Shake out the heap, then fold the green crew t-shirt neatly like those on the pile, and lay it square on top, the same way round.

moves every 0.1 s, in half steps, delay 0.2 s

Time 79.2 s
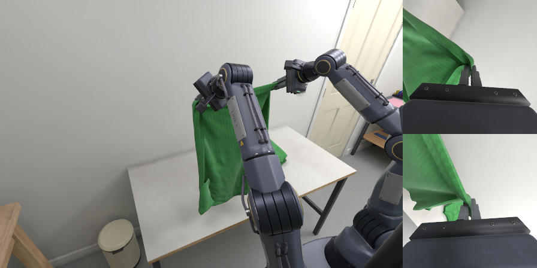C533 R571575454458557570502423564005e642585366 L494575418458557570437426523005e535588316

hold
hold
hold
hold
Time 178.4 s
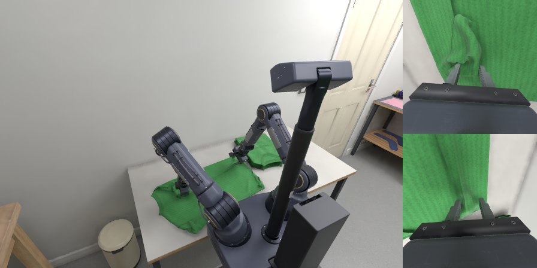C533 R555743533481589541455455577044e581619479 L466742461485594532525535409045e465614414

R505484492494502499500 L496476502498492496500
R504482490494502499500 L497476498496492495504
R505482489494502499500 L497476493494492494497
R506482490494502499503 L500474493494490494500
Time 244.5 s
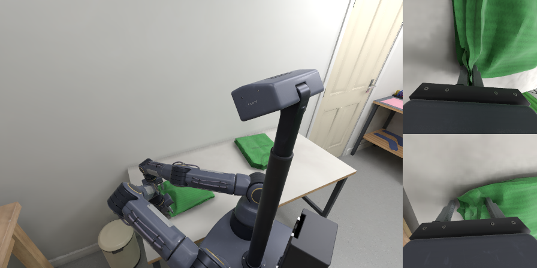C533 R426752469509599508586488549073e475664416 L453752431534593516580462546010e433643366

R516506508503500495471
R514506504503500492500
R511508502503500492500 L504508498
R512508503503502492500
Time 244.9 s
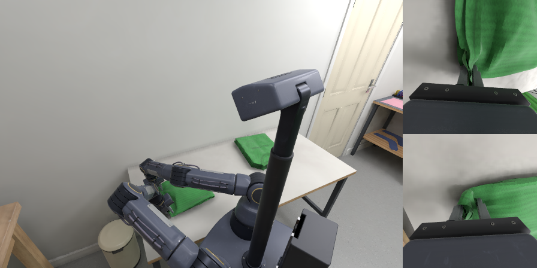C533 R429752470513599510586484549032e475664416 L453752431534593516580462546010e433642366

R514506504504502493500
hold
hold
hold
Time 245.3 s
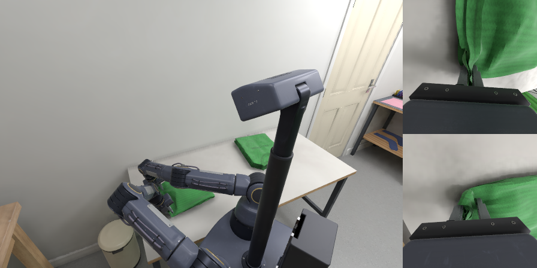C533 R430752471518598513585478548032e475666416 L453752431534593516580462546010e433643366

hold
R508506503499500497490
hold
hold
R506506501500500500500
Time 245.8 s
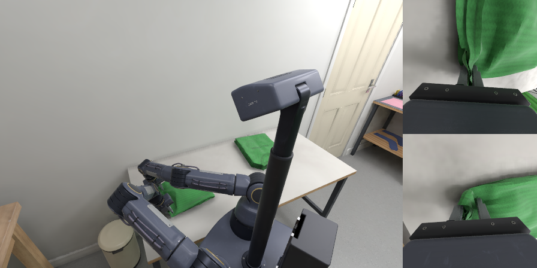C533 R430752471519597513585478548032e475666416 L453752431534593516580462546010e433643366

R504506500
hold
R506506501501500498490
R510506504504500493500
R512508503506500487492
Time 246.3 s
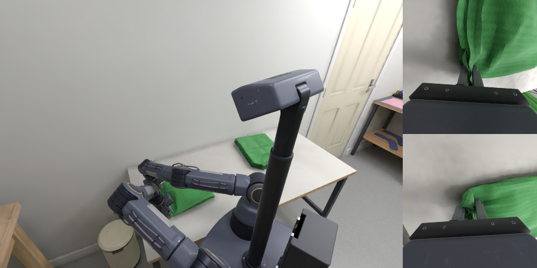C533 R430752471519597513585477548024e475666416 L453752431534593516580462546010e433643366

R514508504506500483500
R514508504505500484494
R513508506503502492494
R511510505501502498495
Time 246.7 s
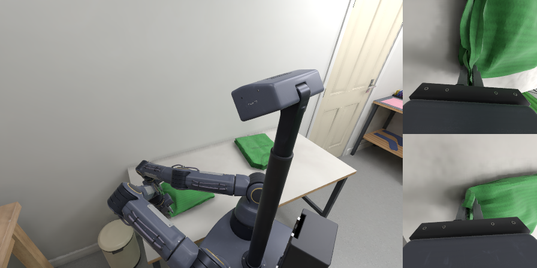C533 R431752472526595517582469548012e475670417 L453752431534593516580462546010e433643366

R510510504500500500495
R509510501500500500495
hold
hold
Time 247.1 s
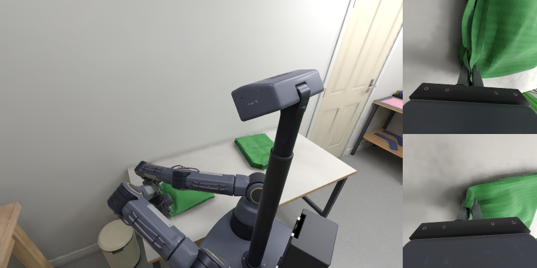C533 R432752472529594518581466547009e475672418 L453752431534593516580462546010e433643366

R506510501498500499500
hold
hold
hold
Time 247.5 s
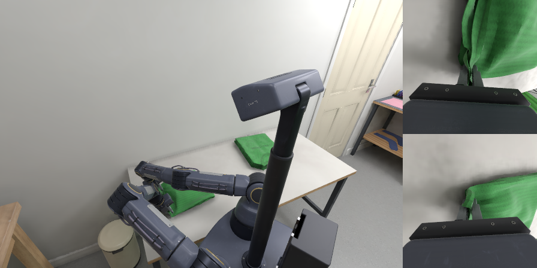C533 R432752472529594518581466547009e475672418 L453752431534593516580462546010e433643366

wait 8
R508500503499500502500 L508498498499500502500
R508488503497502505500 L510488499501500503500
R507474500493502507500 L513472501502500504500
R507460500493502507500e500464488 L514460504501500506500
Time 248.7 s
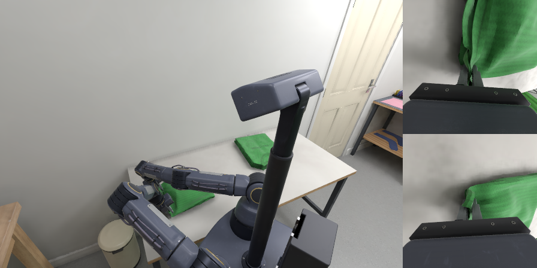C533 R432751473529594517582466547008e475671418 L453751431534593516580463546009e434642366

R507450500495500508500 L516452505
R508448503496502510500 L516450505
R508450503495502508500 L516452505500502500500
R511452505495502508500 L513454506
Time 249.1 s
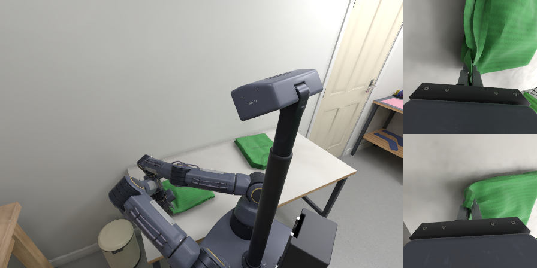C533 R433743473523596513584474548008e475663415 L456743432531594517581465546008e437635365

R513452506495502508500 L513452506500502500500
R516454505495502508500 L514454504500502500500
R517452506495502508500 L513454506500502500500
R516454508496502510500 L513454506499502502500
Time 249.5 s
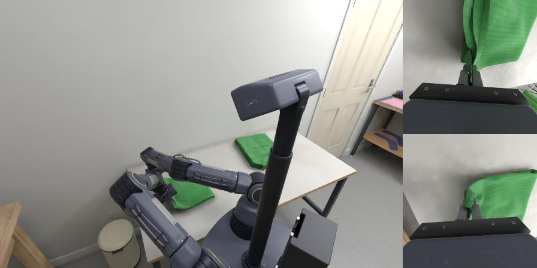C533 R435734474517598509586481547008e476653414 L458733433531594517582465545008e439628364

R518456509496502510500e509466501 L513456506499502502500
R520456510495500508500 L513458506
R518464509496500507500 L511464505500502500500
R513476506497502505500 L508474503
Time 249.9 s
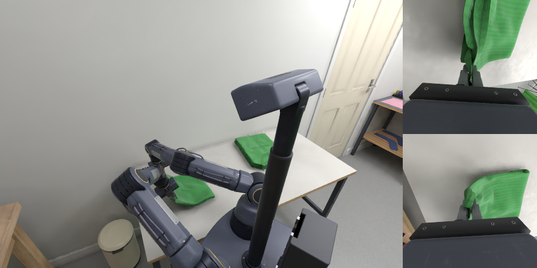C533 R438724476511599506588488546008e478643413 L461724435530594516583466544008e442623362

R508488503 L504486500
hold
R503498499
hold
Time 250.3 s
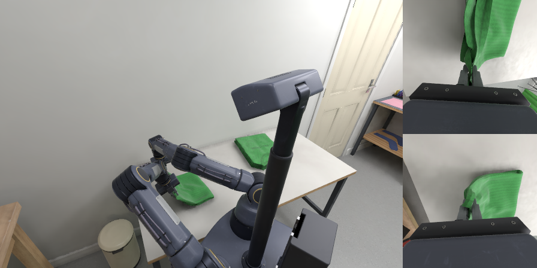C533 R440720477508600503588491546008e480638414 L462720436530594515583466544008e444620362

hold
R501498498
hold
R498498499 L500500496
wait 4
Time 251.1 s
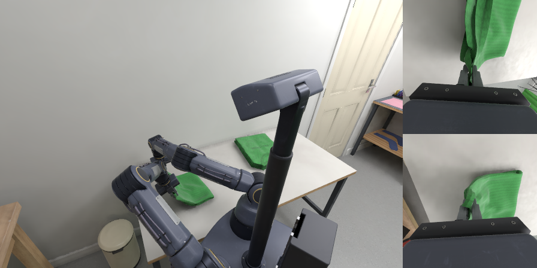C533 R440720477508600503588491546008e480639414 L462720435530594515583466544008e444620361

hold
R506486501500500504500 L506488501500502500500
R513474506499502506500 L508476505499504502500
R520458510497506508500 L514460508500506504500
R524450515496508510500 L516450512500508504500
R529444518495510511500 L518444513498510503500
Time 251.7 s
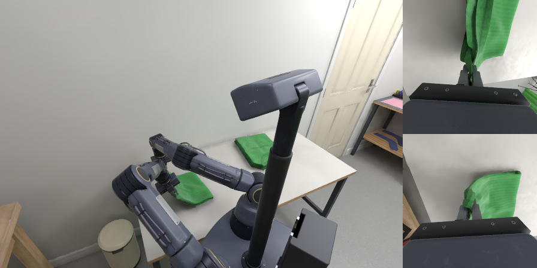C533 R441718478506600503589493545008e481636414 L462718436530594515584467543008e445619361

R530446516495508511500e521464511 L518446513498510503500
R530446516495508511500e521466511 L517446515498508503500
R530446516495510511500e525464513 L518446513500510504500
R533448518495510511500e528464515 L516448512500510504500
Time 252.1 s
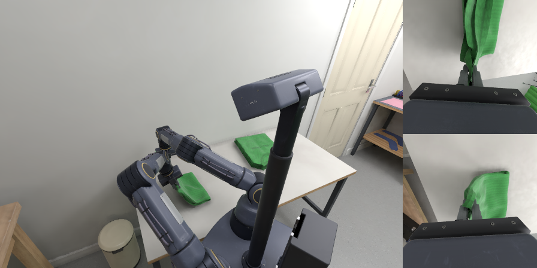C533 R446707482499600500592501540008e485627416 L465707439528595512587470538008e449615362

R533450518495510511500e528466515 L513450513500510504500
R535450519497512512500e528468512 L513452513499512506500
R537452521498514511500 L515454514497514508500
R540454523498516511500 L515456514498516511500
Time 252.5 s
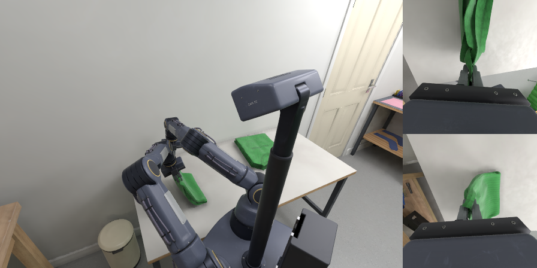C533 R453697486491600497594510533008e491619418 L468696442526596509591473532008e453612363

R540456523498516511500 L512456515498516511500
R540456523498516511500 L510456514498516511500
R538456522498516511500 L510456514498516511500
R537454521498518511500 L508456514498518511500
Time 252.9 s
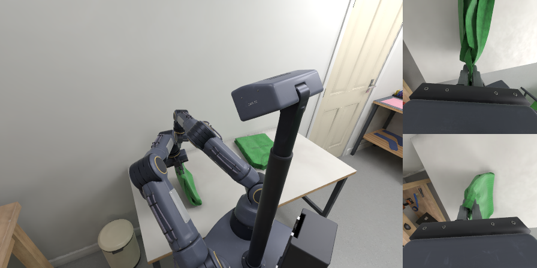C533 R461687491482598497596518523008e498612420 L471687445520598505595479523008e458611366

R530452516497518512500 L503454514497520512500
R513456506497518512500e518482497 L495458508498518515500
R499460497500518512500e510486487 L482460503500518519500
R486464489501518510500 L467464496502516520500
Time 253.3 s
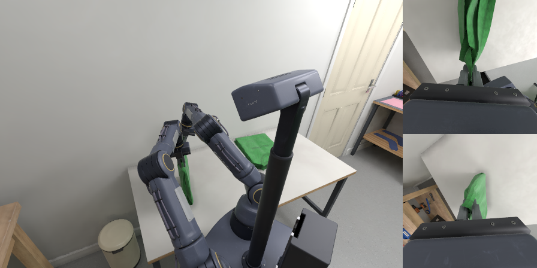C533 R468678495474597498596526511008e504606422 L472678449513599502599487510008e463611369

R478466486503516511500 L457468490503516518500
R471470482502516513500 L447470486503516518500
R469472481500516512500 L442472483502516520500
R468472480501516510500 L439474481500514519500
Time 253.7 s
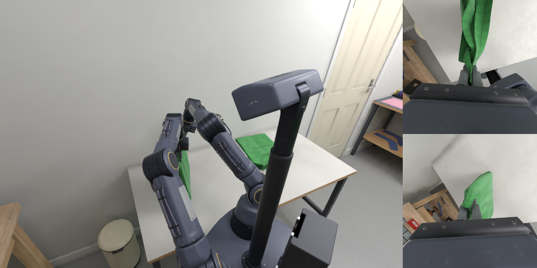C533 R466671494467594502594533499008e507603418 L466671449500600501600500498008e466609369

R468474480501514510500 L438476478501514517500
R467476477501514510500 L438476478501514517500
R466476479501514510500 L438476478503516518500
R466476479503516511500e490502470 L440478479503516518500
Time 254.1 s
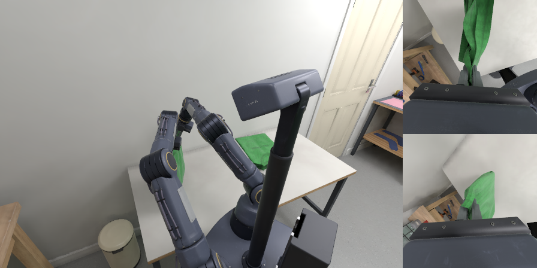C533 R459666491460592506591540489008e508601413 L454666445487599503598513488008e465606365

R466478479503516511500 L440478479503516518500
R467478477503516511500 L443476481504516519500
R472476478503516511500 L447476483506516520500
R474476477503516511500 L450476483506516520500e487490468
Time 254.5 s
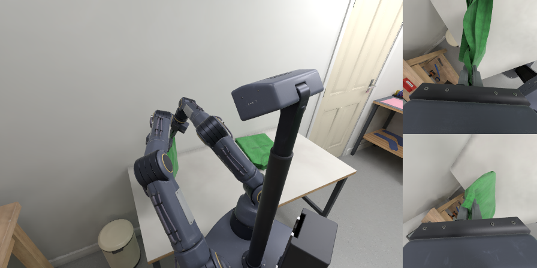C533 R452661487455588511586547480008e507601407 L441661442475597507594525477008e463603359

R475478475505516510500 L450478483507516519500
R474480474505516510500 L448480484507516519500
R471482470504516509500 L448482484507516519500
R473484471504516509500 L450484483507516519500
